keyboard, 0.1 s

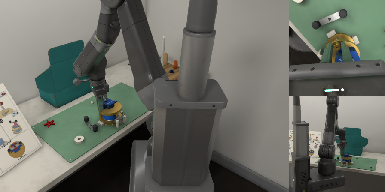R -196 612 889, 0 100 0, -41 0 91, 21. Base. Camera 703, 1 53 85, 100 -2 0

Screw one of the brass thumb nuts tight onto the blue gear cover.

> q12
